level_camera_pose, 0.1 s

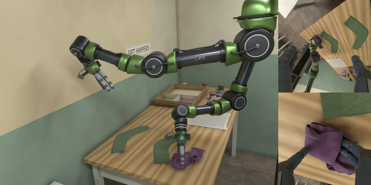R 167 682 1002, -1 100 -8, 13 9 99, 74, tips 0 -46 146, 12 45 147, -12 44 147. L -187 283 1060, 48 88 -1, -37 21 91, 126, tips 0 75 145, 12 -74 146, -12 -74 146. Base. Camera 1500, -2 29 96, 100 8 0
R542671501499600492513509599074t500500500i500500500m500500500 L453571515548588499463521591126t500500500i500500500m500500500 B500500500

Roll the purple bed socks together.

R542670501499600496513504599076t500499500i500501500m500501500
